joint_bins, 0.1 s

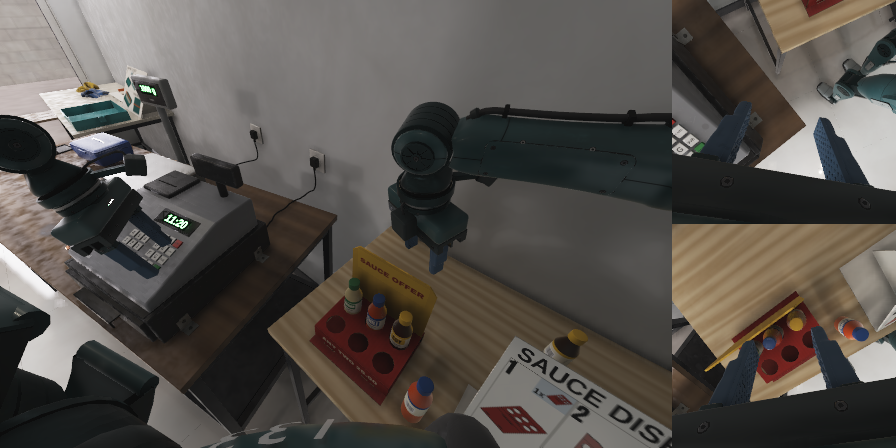R joints 103 6 -96 91 91 -93 125, 447 20 310, 19 -15 -97, -66 -75 -1, 52. L joints 96 115 -86 124 107 -85 -47, 276 429 306, 20 -28 -94, -84 -54 -1, 61. Torso joints 489. Base. Camera 108 33 627, 71 30 -64, 39 -92 0

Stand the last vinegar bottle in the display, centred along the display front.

128 144 127 141 130 124 145 120 128 128 128 128 128 128 128 142 128 128 128 128
